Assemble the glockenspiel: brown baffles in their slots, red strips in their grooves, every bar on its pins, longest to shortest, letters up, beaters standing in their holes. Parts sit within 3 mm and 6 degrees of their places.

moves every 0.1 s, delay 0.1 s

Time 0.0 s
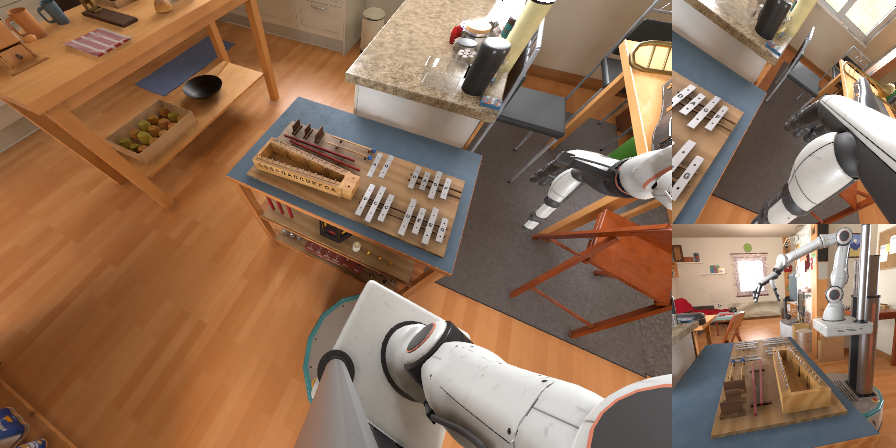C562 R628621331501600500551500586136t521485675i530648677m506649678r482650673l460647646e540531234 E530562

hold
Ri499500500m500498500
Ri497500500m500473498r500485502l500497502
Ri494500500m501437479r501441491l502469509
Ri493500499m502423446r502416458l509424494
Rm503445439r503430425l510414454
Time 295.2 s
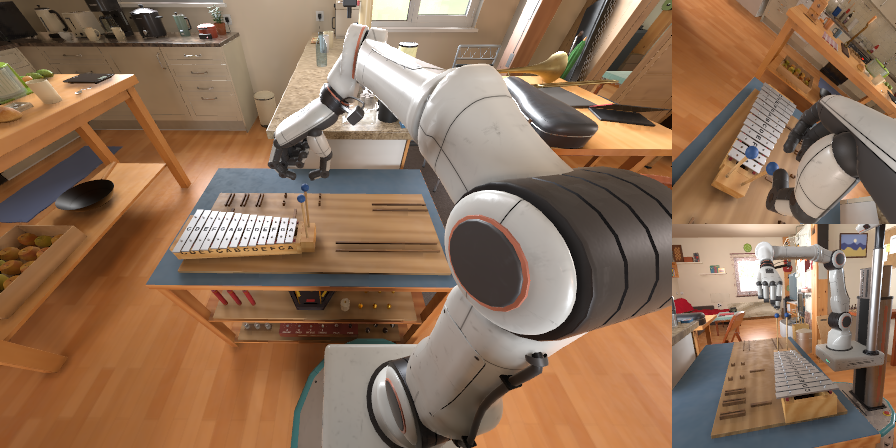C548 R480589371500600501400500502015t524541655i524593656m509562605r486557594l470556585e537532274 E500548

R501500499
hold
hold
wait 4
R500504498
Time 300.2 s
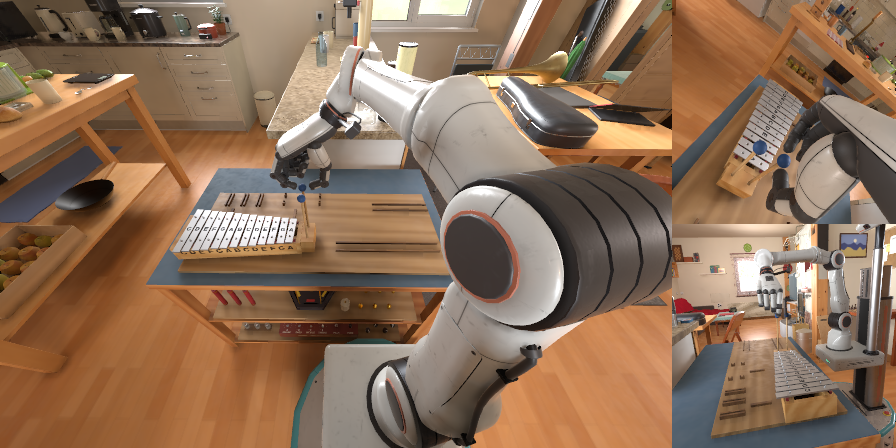C548 R480595370500600500400500501015t524541655i524593656m509562605r486557594l470556585e536532275 E500548

R505467499
R523466499
R540471499
R550480500
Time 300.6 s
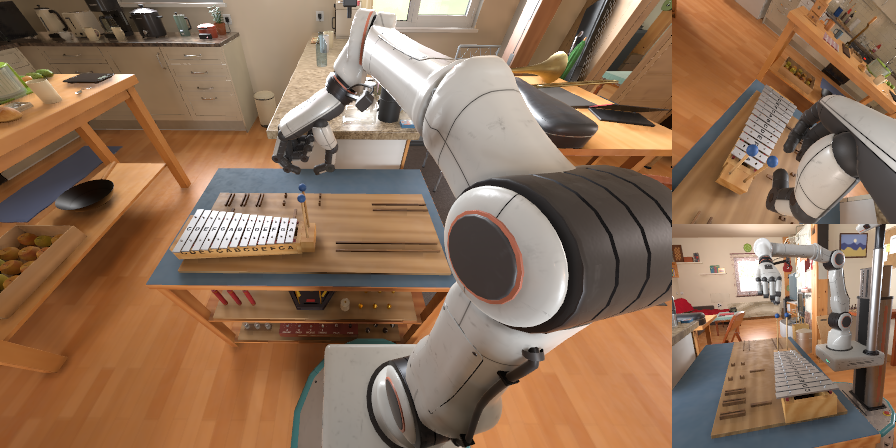C548 R486582370500600500400500502015t524541655i524593656m509562605r486557594l470556585e537532275 E500548

R554488500
R554492500
R550493499
R539495499
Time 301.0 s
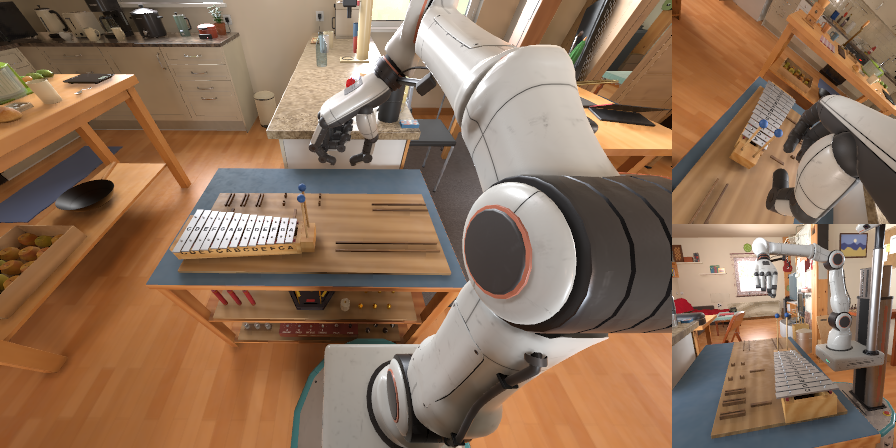C548 R508577370499600501400499502015t524541655i524593656m509562605r486557594l470556585e540532273 E500548

R526497500
R513499500
hold
hold
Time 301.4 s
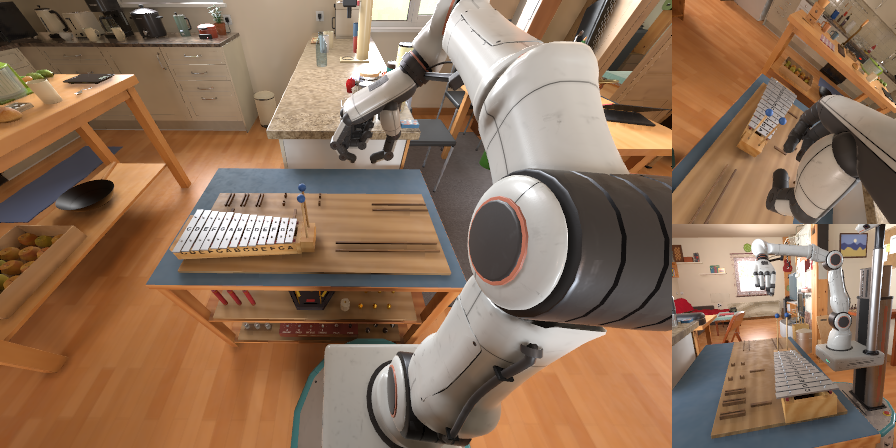C548 R518576370499600500400499502015t524541655i524593656m509562605r486557594l470556585e541532274 E500548

hold
hold
hold
R501499499
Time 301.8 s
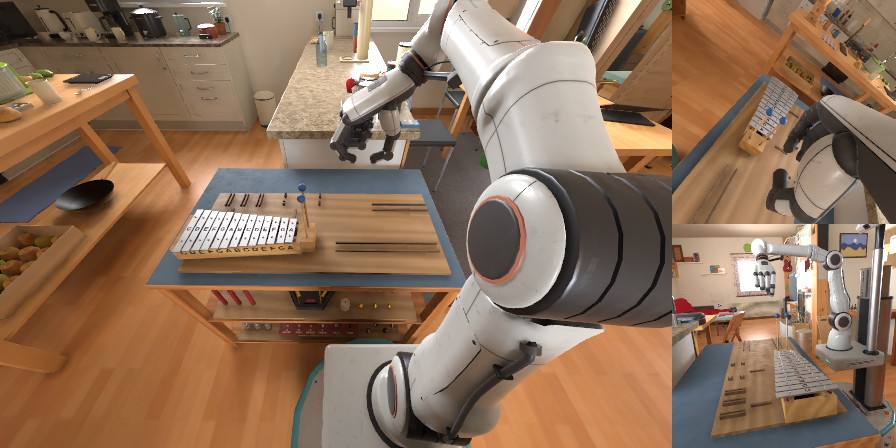C548 R518576370500600500400500502015t524541655i524593656m509562605r486557594l470556585e541532275 E500548

hold
hold
hold
hold
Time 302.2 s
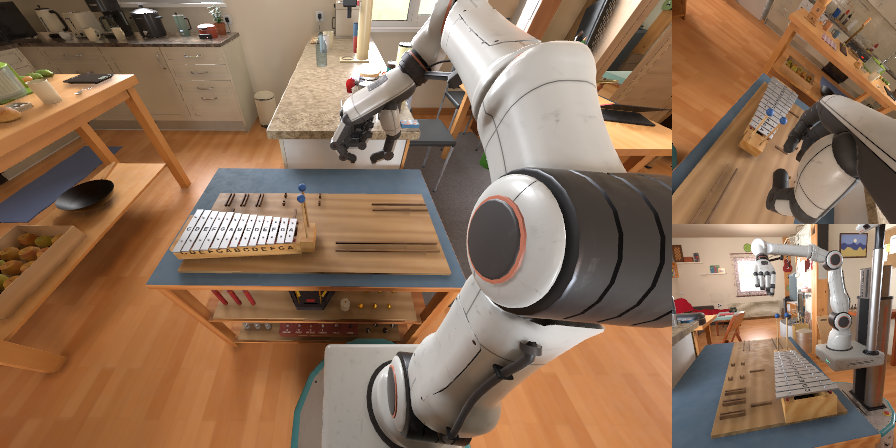C548 R518576370500600500400500502015t524541655i524593656m509562605r486557594l470556585e541532275 E500548

hold
hold
hold
hold
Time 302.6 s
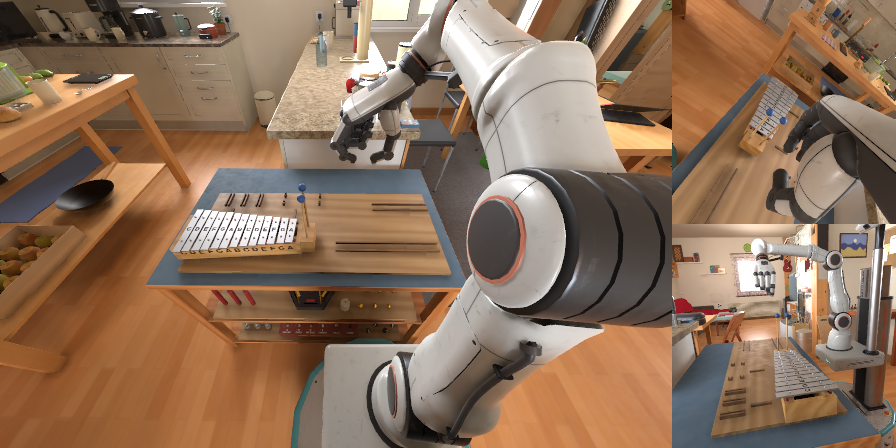C548 R518576370500600500400500502015t524541655i524593656m509562605r486557594l470556585e541532275 E500548

done
